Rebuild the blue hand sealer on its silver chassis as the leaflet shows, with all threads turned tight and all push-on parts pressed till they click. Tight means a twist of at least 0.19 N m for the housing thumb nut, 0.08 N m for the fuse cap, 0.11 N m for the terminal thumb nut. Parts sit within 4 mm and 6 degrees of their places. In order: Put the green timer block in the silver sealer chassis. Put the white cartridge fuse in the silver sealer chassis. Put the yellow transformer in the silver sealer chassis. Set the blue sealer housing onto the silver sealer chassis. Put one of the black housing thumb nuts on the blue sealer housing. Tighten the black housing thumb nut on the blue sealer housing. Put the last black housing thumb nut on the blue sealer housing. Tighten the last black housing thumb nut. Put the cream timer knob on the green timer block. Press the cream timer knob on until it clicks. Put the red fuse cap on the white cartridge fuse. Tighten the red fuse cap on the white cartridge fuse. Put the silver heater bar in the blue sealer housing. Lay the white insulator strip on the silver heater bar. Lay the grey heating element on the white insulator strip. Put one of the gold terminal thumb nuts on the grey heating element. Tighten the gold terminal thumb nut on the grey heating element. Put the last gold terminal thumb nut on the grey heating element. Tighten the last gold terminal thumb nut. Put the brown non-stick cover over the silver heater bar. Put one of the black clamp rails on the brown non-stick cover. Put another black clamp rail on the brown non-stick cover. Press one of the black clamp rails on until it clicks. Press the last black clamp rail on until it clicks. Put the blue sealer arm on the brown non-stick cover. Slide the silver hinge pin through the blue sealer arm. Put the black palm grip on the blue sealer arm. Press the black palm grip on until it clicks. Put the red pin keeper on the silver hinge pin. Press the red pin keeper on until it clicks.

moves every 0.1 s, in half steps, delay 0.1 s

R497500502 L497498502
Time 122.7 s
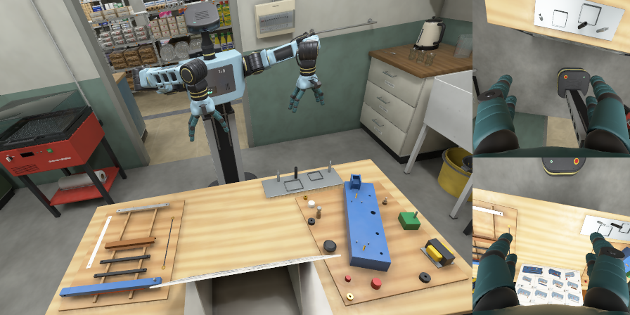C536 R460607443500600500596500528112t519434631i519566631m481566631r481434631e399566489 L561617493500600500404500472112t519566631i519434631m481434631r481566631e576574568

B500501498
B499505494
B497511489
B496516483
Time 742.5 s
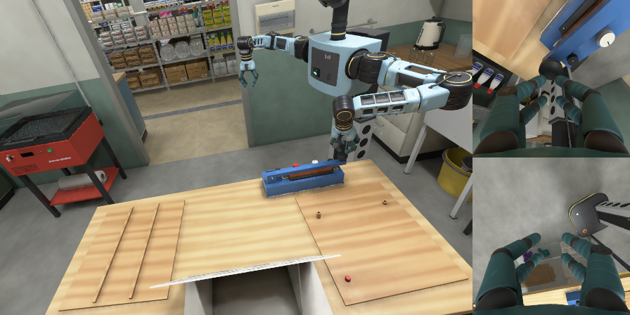C536 R502623595500600500599500484030t519477631i519523631m481524631r481476631e544584656 L591649451523593527422501562011t518512631i519485631m481487631r481515631e653588426

L503512500t500495500i500505500m500505500r500496500
L503516500t500495500i500505500m500505500r500496500
L503518500i500505500m500505500r500496500
L504524499i500505500r500496500
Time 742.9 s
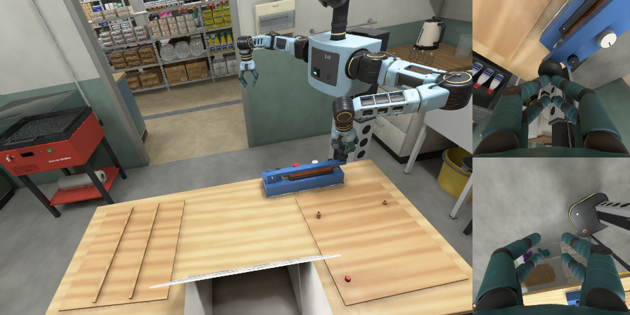C536 R502623595500600500599500484030t519477631i519523631m481524631r481476631e544584656 L591650452523593527422501562000t518506631i519491631m481492631r481510631e653588426

L503530498r500495500
L503532498t501495498i500508497m500509496r500492497
L503534498t501484491i500525486m500525484r500476486
Lt501474483i500538472m500538470r500464472
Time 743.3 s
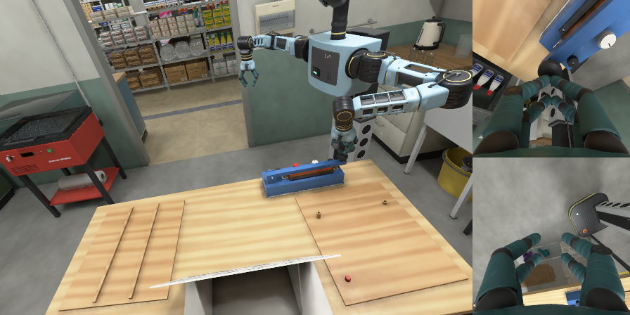C536 R502623596500600500599500484030t519477631i519523631m481524631r481476631e544584656 L591650452522594526421502562000t518505631i519491631m481494632r481507631e653587426

Lt501473481i500540468m500540465r500461467
L500530497505500496500
hold
Lt501475483i500539470
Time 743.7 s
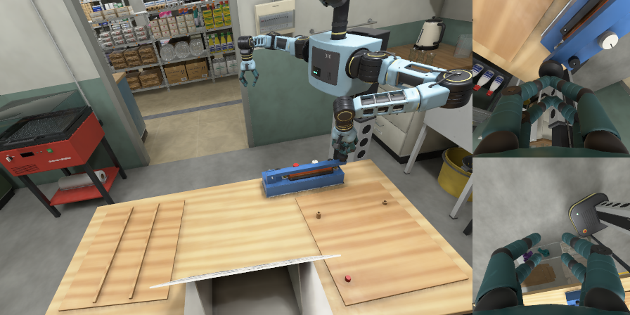C536 R503623596500600500599500484030t519477631i519523631m481524631r481476631e544584656 L591651452522594525421502562000t518502629i519493629m481497630r481506630e653587426

L500530497
L500528497m500538466r500462468
L502518499504500499500t501483489i500531479m500530476r500470477
L500502500502500499500t501506499i500505496m500503494r500496494
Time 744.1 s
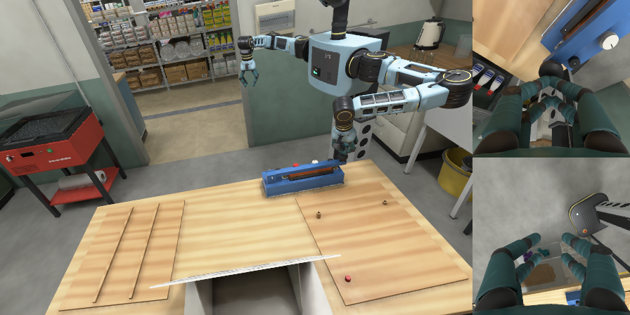C536 R503623596500600500599500484030t519477631i519523631m481524631r481476631e544584656 L591651452522594524421503562000t518502629i519493629m481497630r481506630e653588426

L500496500t501525502i500480502m500477500r500521500
L498492501t500525503i500475503m500472501r500526501
L498488501504500499500t500528503i500475503
L500488503506500498500t500517501r500513501
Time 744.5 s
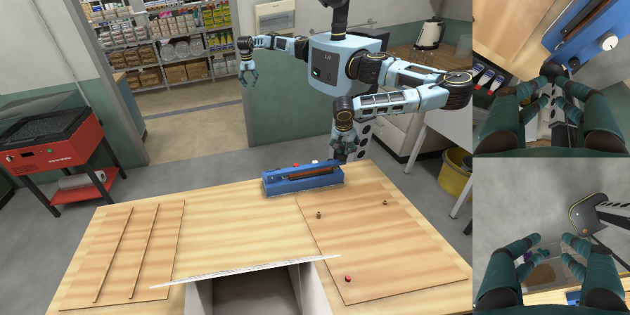C536 R502623595500600500599500484030t519477631i519523631m481524631r481476631e544584656 L591650451522594524421503561022t519519630i519481630m481482630r481519630e653588426

Lt500506500i500494500
L503492500
Lt500498500
hold
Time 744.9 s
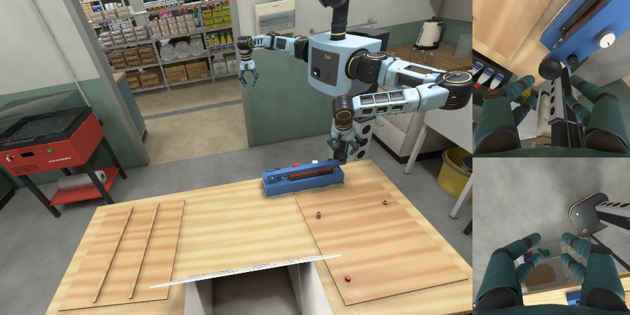C536 R502623595500600500599500484030t519477631i519523631m481524631r481476631e544584656 L591649452523594527421502562050t519534631i519468631m481469631r481532631e653587426

L501500502
hold
hold
hold
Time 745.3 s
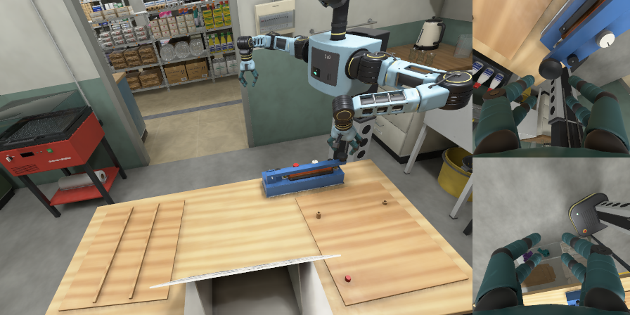C536 R502623595500600500599500484030t519477631i519523631m481524631r481476631e544584656 L591649452523593527421502562049t519533631i519468631m481468631r481532631e653587426

L500490500
L499476498
R501500502 L494454495
L487434492
L476420488
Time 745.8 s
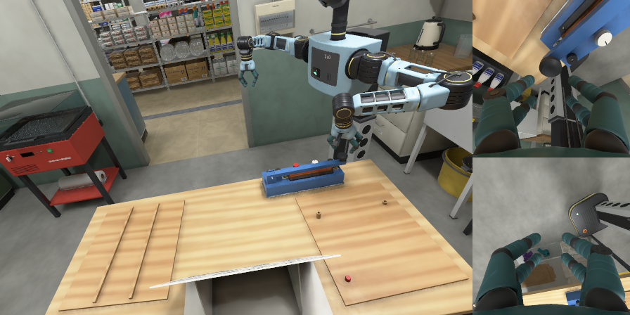C536 R502623595500600500599500484030t519477631i519523631m481524631r481476631e544584656 L590646451523594527421502562049t519533631i519468631m481468631r481532631e653587426

L467416483
L459424479
L459440479
L463462481
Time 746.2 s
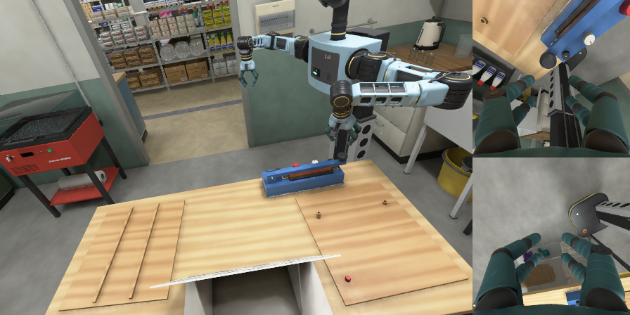C536 R502623595500600500599500484030t519477631i519523631m481524631r481476631e544584656 L586633449523594527421502561049t519533631i519468631m481468631r481532631e649586424

L471480485
L482492489
hold
hold
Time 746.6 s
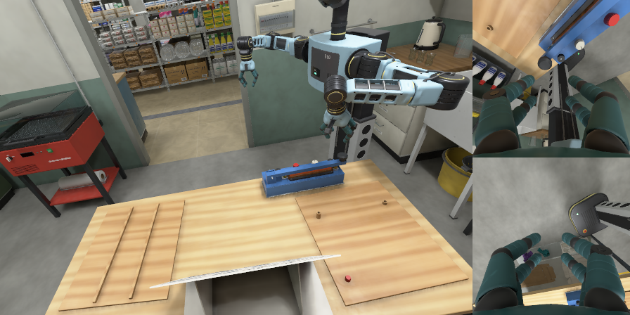C536 R502623595500600500599500484030t519477631i519523631m481524631r481476631e544584656 L580629446523593527421502562049t519533631i519468631m481468631r481532631e643585422

hold
L501500502
hold
B501500500
B508500500
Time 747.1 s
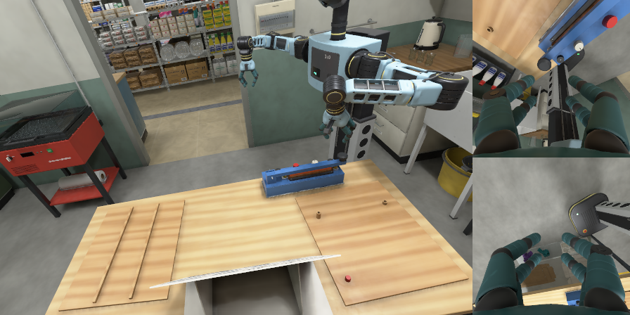C536 R502623595500600500599500484030t519477631i519523631m481524631r481476631e544584656 L580629446523593527421502562049t519533631i519468631m481468631r481532631e643585421

B520499500
B531498500
B533498500
B525499500
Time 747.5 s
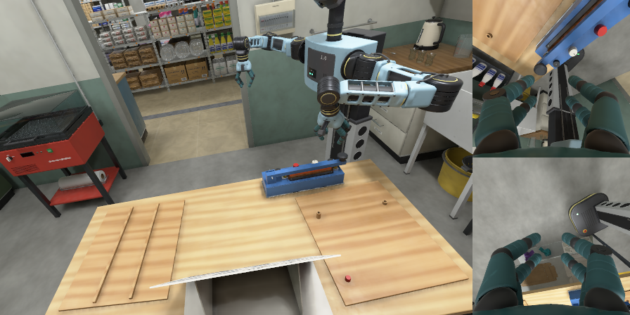C536 R494622593500600500599500484030t519477631i519523631m481524631r481476631e538584654 L572628443523594527421502562049t519533631i519468631m481468631r481532631e636585419

hold
hold
hold
hold
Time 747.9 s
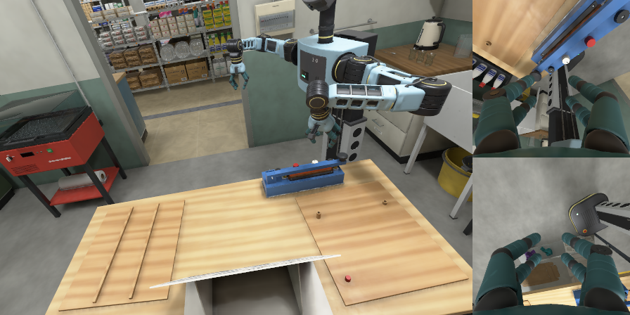C536 R489623591500600500599500484030t519477631i519523631m481524631r481476631e532584652 L567629441523593527421502562049t519533631i519468631m481468631r481532631e631585417

hold
hold
hold
hold
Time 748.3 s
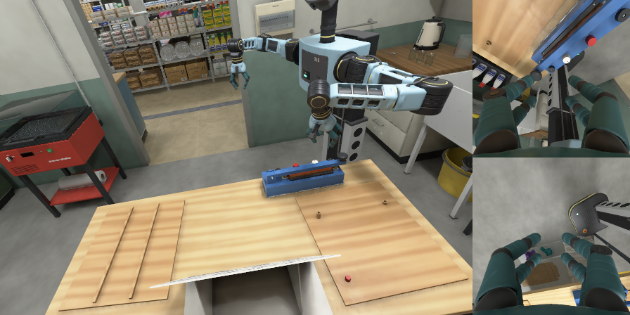C536 R489623591501600500599500484030t519477631i519523631m481524631r481476631e532584652 L566629441524593527421502562049t519533631i519468631m481468631r481532631e630585417

hold
hold
hold
hold
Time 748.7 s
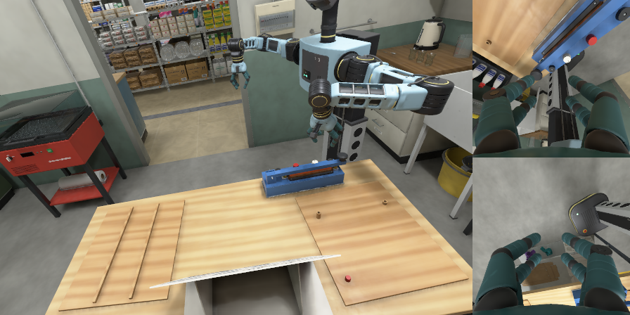C536 R490623591500600500599500484030t519477631i519523631m481524631r481476631e532584652 L568629442523594527421502562049t519533631i519468631m481468631r481532631e630585417

hold
hold
R504504502e500506500 L504504502e500506500
R503518500e499520498 L503518500e499520498
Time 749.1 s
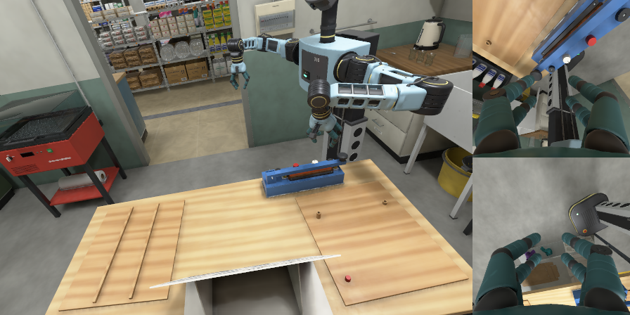C536 R489623591500600500599500484030t519477631i519523631m481524631r481476631e532584652 L567629441523593527421502562049t519533631i519468631m481468631r481532631e630585417

R501538502e499538498 L501538502e499538498
R500558500e500552500 L500558500e500552500
R501568502e501560502 L501568502e500558500
R503568500e501560502 L503568500e500560500
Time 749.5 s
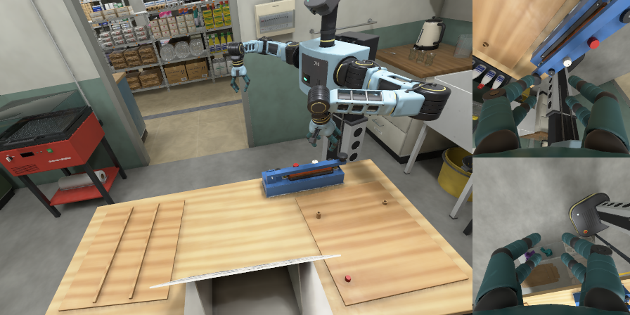C536 R489629591500600500599500484030t519477631i519523631m481524631r481476631e532588652 L567635441523593527421502562049t519533631i519468631m481468631r481532631e630589417

R503564500e500560500 L503564500e500560500
R503558500e500560500 L503558500e500560500
R503550500e497560500 L503550500e497558500
R503534500e496548498 L501534502e497548500
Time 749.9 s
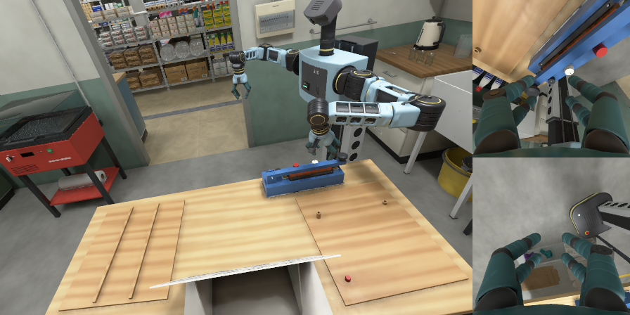C536 R489639591500600500599500484030t519477631i519523631m481524631r481476631e532598652 L567645441523593527421502562049t519533631i519468631m481468631r481532631e630599417

hold
hold
L503502500
hold
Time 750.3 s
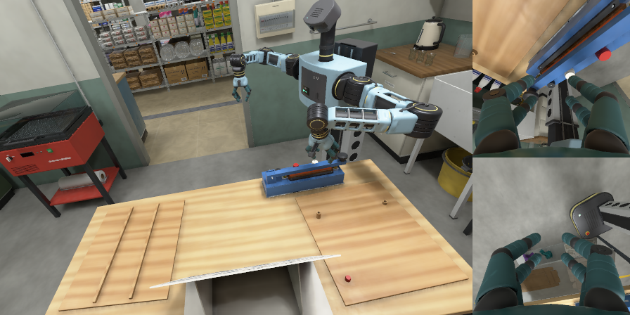C536 R489642591500600500599500484030t519477631i519523631m481524631r481476631e532604652 L567648441523593527421502562049t519533631i519468631m481468631r481532631e630605417

R501500502
hold
Lt500498500i500502500m500502500r500498500
L504502495497498502500t500489500i500510500m500505500r500495500
L506502485494496505500t500490500i500510500
L513506468487490510500t500495500i500505500m500505500r500495500
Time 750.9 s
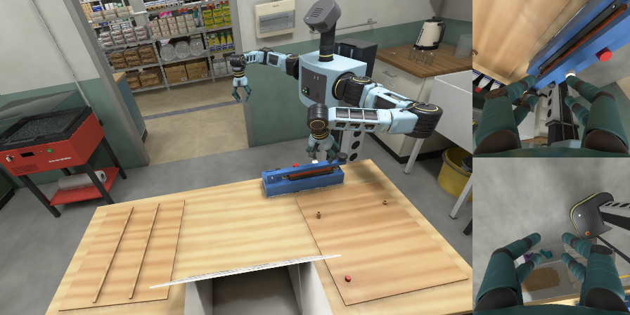C536 R489642591500600500599500484030t519477631i519523631m481524631r481476631e532604652 L567648441523594526421502561039t519527631i519472631m481471631r481529631e630605417

L519512448481484514500t500497500i500504500m500505500r500495500
L525518426470478520500m500505500r500495500
L532522406459472526500t500496499i500506499m500505499r500494499
L532526390450468527500t500499500i500501500m500501500r500499500
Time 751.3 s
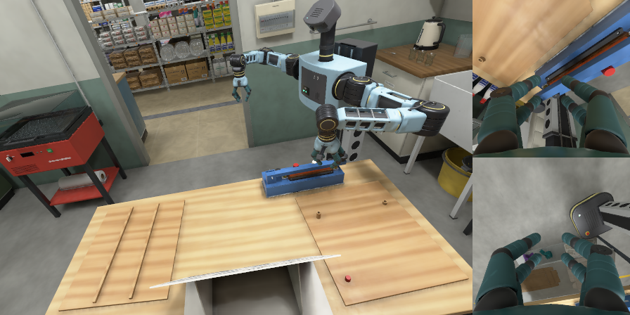C536 R489642591500600500599500484030t519477631i519523631m481524631r481476631e532604652 L570650432513597518416502554029t519522631i519477631m481476631r481524631e637606420

L532528380446466528500t500501500m500501500r500499500
L528530374442464526500e568510547
L522532370438462524500e556510541
L516532368436462521500
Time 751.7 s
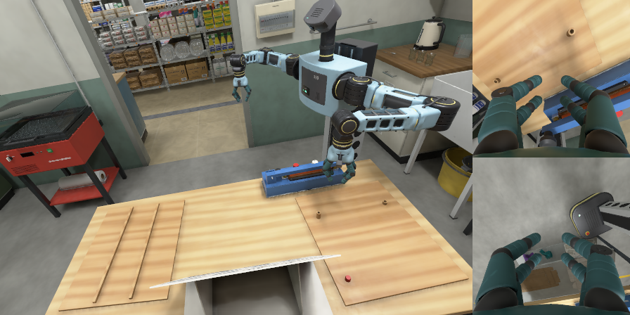C536 R490642591500600500599500484030t519477631i519523631m481524631r481476631e532604652 L574655413498600491407501537028t519522631i519478631m481478631r481522631e649607427

L508532368436462518500
L501532369436464515500
L494532369434464512500
L485534371434464509500
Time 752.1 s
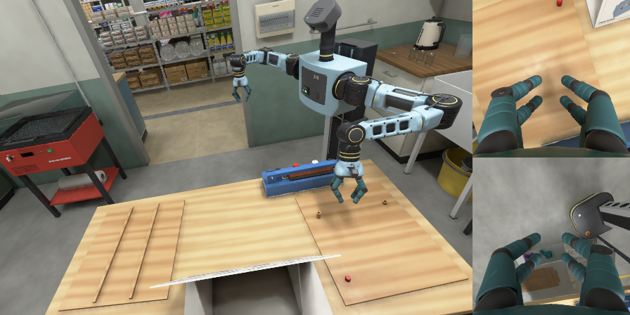C536 R489642591500600500599500484030t519477631i519523631m481524631r481476631e532604652 L575660392495591459401502516028t519522631i519478631m481478631r481522631e653607430

L478534371432464506500
L470534375435464504500
L465532381437466500500
L460532387440466497500
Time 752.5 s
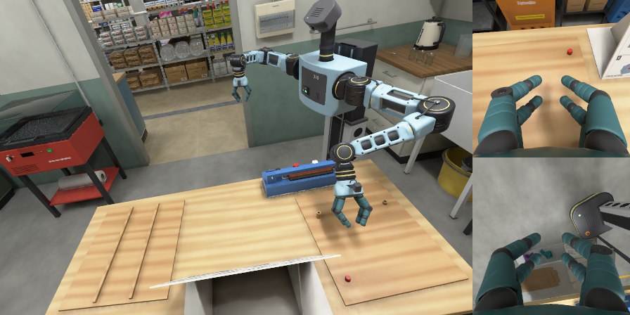C536 R489642591500600500599500484030t519477631i519523631m481524631r481476631e532604652 L572665371504572431400502496028t519522631i519478631m481478631r481522631e644606424

L456530393441468495500
L454530399444470492500
L453528405446472491500e344532475
L456524418453474491500e350534491
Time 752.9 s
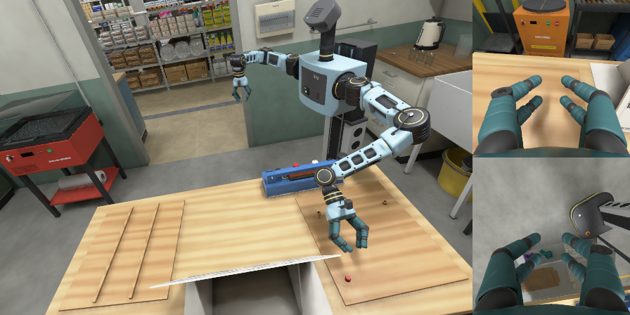C536 R489642591500600500599500484030t519477631i519523631m481524631r481476631e532604652 L566670353520549415403501477028t519522631i519478631m481478631r481522631e625609416

L460516427458478491500
L469510446468484491500
L477508462477488492500
L486506478485494496500
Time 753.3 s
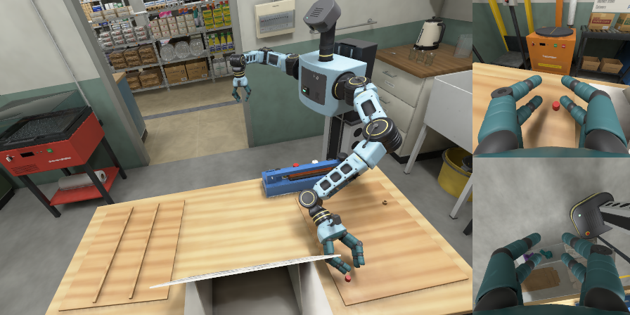C536 R489642591500600500599500484030t519477631i519523631m481524631r481476631e532603652 L561673342533529410406501466028t519522631i519478631m481478631r481522631e603614415

hold
hold
hold
L501498502500500500500
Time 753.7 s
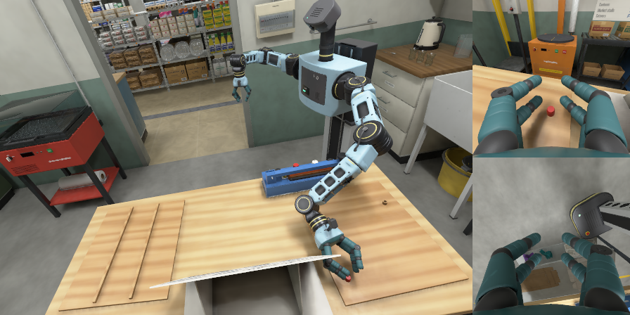C536 R489642591500600500599500484030t519477631i519523631m481524631r481476631e532603652 L559673339535524409407500464028t519522631i519478631m481478631r481522631e597617416

hold
L501498502
L501502502
L501506502
L501516502
L502524503
L502530503
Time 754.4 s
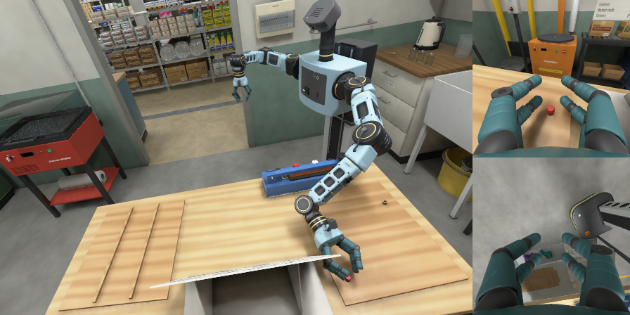C536 R489642591500600500599500484030t519477631i519523631m481524631r481476631e532603652 L559674340535524409407500464028t519522631i519478631m481478631r481522631e597617416

L501530502
L501526502
L501518502
L501512502
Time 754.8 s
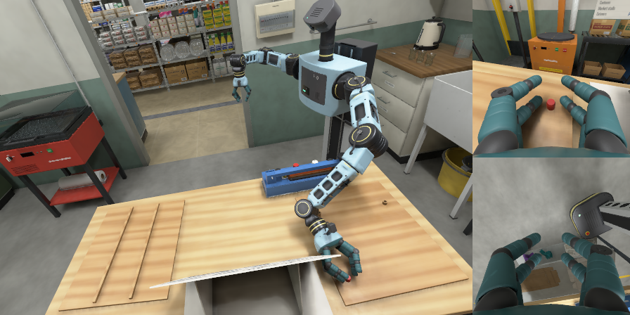C536 R489642591500600500599500484030t519477631i519523631m481524631r481476631e532603652 L559679340535524409407500464028t519522631i519478631m481478631r481522631e594620417

hold
hold
hold
hold
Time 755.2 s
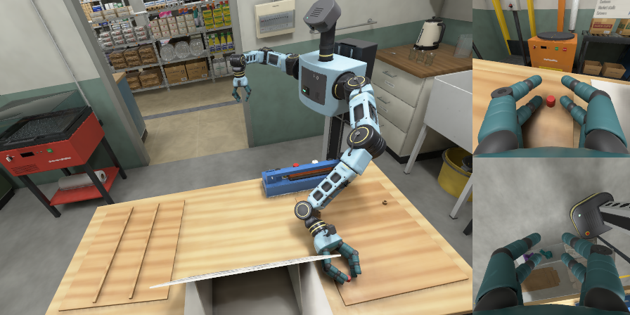C536 R489642591500600500599500484030t519477631i519523631m481524631r481476631e532603652 L559681340535524409407500464028t519522631i519478631m481478631r481522631e593621418

hold
hold
L504496502
hold
hold
L501498502
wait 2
Lt500496500i500505500m500504500r500495500
L501498502502500499500
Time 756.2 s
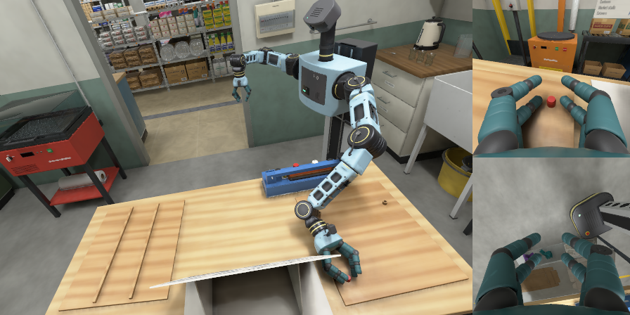C536 R489642591500600500599500484030t519477631i519523631m481524631r481476631e532603652 L559681340535524409407500464028t519522631i519478631m481478631r481522631e594620418

Lt500496500i500505500m500504500
L501498502500500500500t500496500i500505500m500504500r500495500
Lt500496500i500505500m500504500r500495500
Lt500496500i500505500m500504500
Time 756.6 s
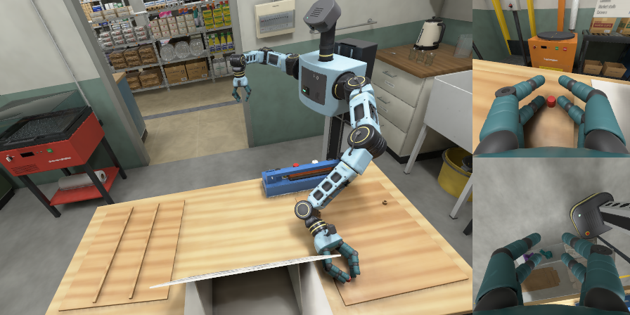C536 R489642591500600500599500484030t519477631i519523631m481524631r481476631e532603652 L559681340535524410407501464018t519517631i519484631m481482631r481517631e594620418

Lt500496500i500505500m500504500r500495500
Lt500496500i500505500m500499500r500501500
Lt500496500i500505500m500499500r500501500
Lt500496500i500505500
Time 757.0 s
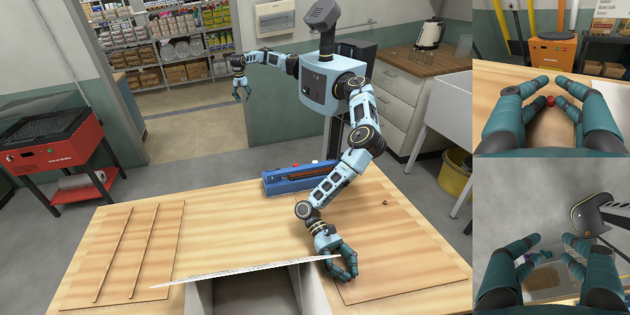C536 R489642591500600500599500484030t519477631i519523631m481524631r481476631e532603652 L559681340535524410407500464007t519512631i519490631m481484631r481514631e594620418

Lt500496500i500505500
Lt500496500
Lt500496500
Lt500498499i500504498m500504499r500495499
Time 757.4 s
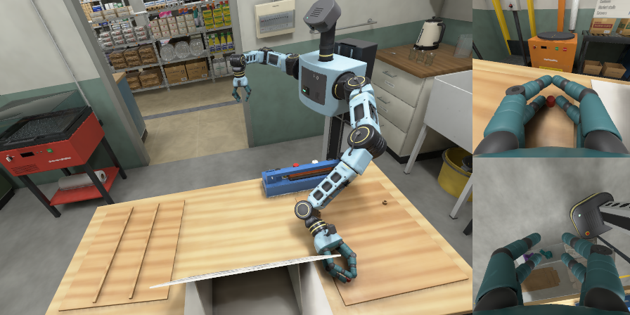C536 R489642591500600500599500484030t519477631i519523631m481524631r481476631e532603652 L559681340535524410407500464000t519508631i519494632m481484631r481515631e594620418

L501494502t500497498i500507497m500507498r500493498
L501488502t500497500i500502499m500505500r500495500
L502478503501500502500t500497499i500505498m500504499r500496499
L502468509504500502500t500496498i500506497m500504498r500495498
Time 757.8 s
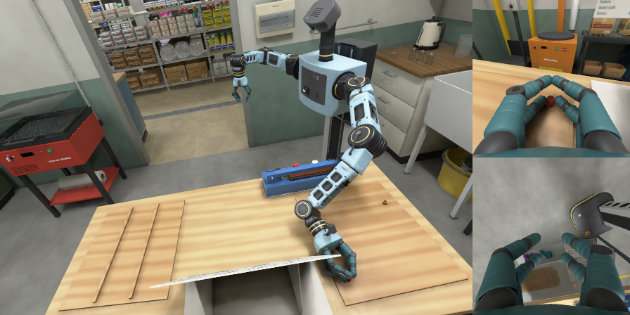C536 R489642591500600500599500484030t519477631i519523631m481524631r481476631e532603652 L559680340535524410407500464000t519507631i519494631m481485631r481513632e594620418

L501456522510500503500t500497498i500506497
L499448538516502505500
L497442562527504510500r500496498
L495440586538506514500
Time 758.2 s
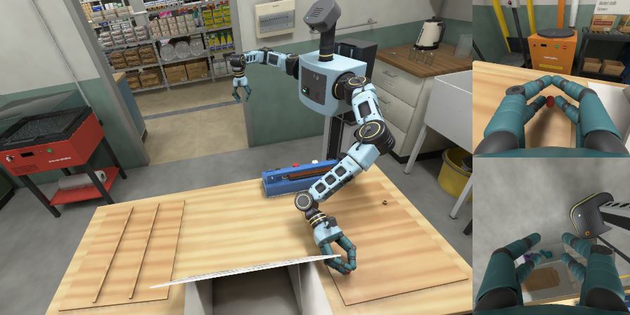C536 R489642591500600500599500484030t519477631i519523631m481524631r481476631e532603652 L559674343534530411407501465000t519507631i519495631m481485631r481513631e599616416

L492442609548508517500
L486444624554508519500i500505498
L478452634560510520500
L469458639564510519500
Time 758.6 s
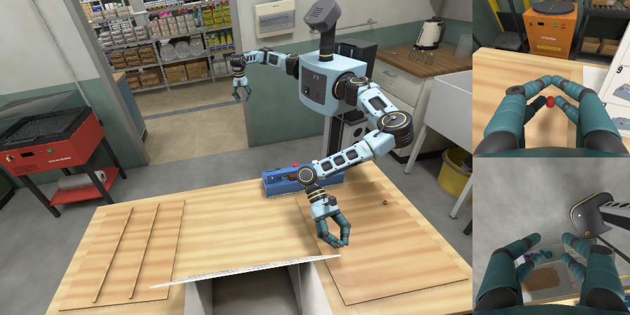C536 R490642591500600500599500484030t519477631i519523631m481524631r481476631e532603652 L557666360526554420405500469000t519507631i519495631m481485631r481513631e612609414

L461468637567510519500t500498499
L452476636569510518500
L443486633570510517500
L436492631571512514500i500504498
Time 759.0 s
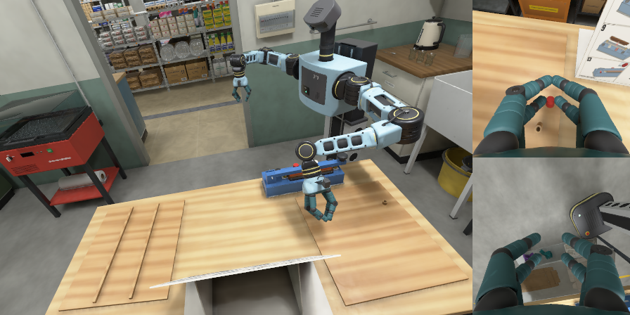C536 R489642591500600500599500484030t519477631i519523631m481524631r481476631e532603652 L550661381515580442403500474000t519507631i519495631m481485631r481513631e618606415

L427498625571512514500
Re499502498 L421502617570510513500e450488497
L416506608568510514500
L413506601565510513500
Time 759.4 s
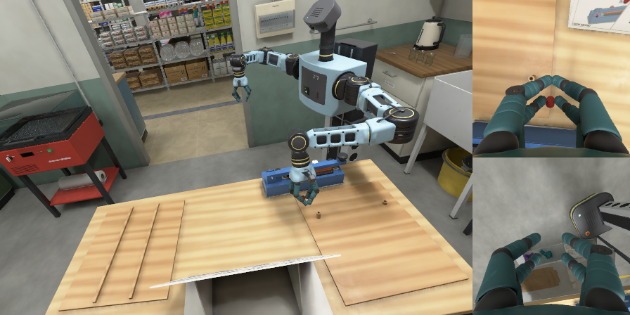C536 R489642591500600500599500484030t519477631i519523631m481524631r481476631e532603652 L539662401506596474402501480000t519507631i519495631m481485631r481513631e613605414

L413508591561508511500
L416510581557508509500
L425510569550506510500
L435510557543506507500t500498499
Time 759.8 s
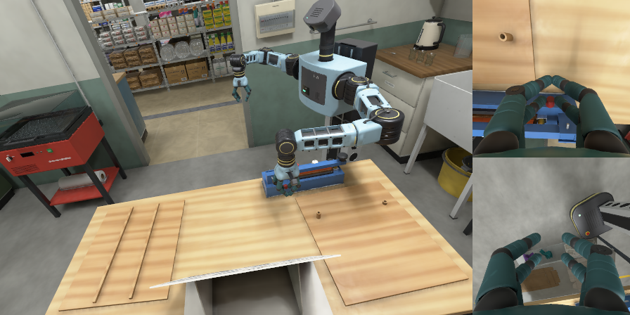C536 R489642591500600500599500484030t519477631i519523631m481524631r481476631e532604652 L525663415501600505401501486000t519507631i519495631m481485631r481513631e603605414

L451506545532504506500
L466504531524504505500
L482502519
L492502509
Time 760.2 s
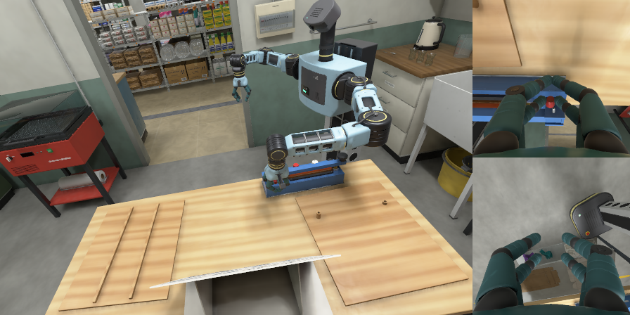C536 R489642591500600500599500484030t519477631i519523631m481524631r481476631e532604652 L517665422498597522401501488000t519508631i519495631m481485631r481513631e595606416

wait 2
Lt500498499
hold
L501498502i500503498
hold
L501498504497500500500
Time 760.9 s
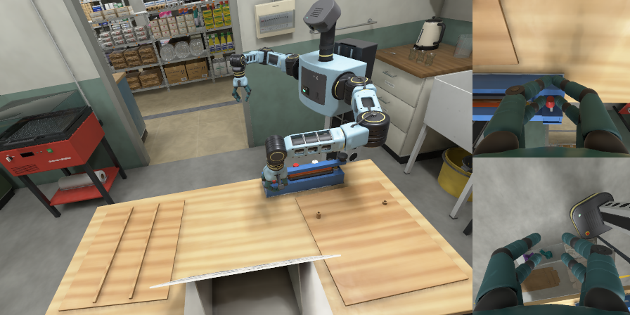C536 R489642591500600500599500484030t519477631i519523631m481524631r481476631e532604652 L516665423497597524401500489000t519508630i519495631m481485631r481513631e594607416

L499498508
L498498514497498500500
L497498520
L500498523
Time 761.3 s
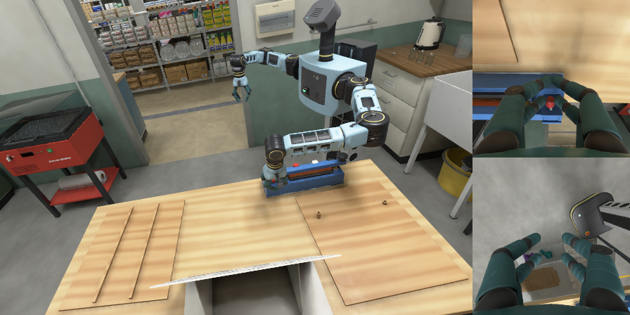C536 R489642591500600500599500484030t519477631i519523631m481524631r481476631e532604652 L516665424498597523401500488000t519507630i519494630m481485631r481513631e594607416

L500498520
L501498514
L500498510
hold
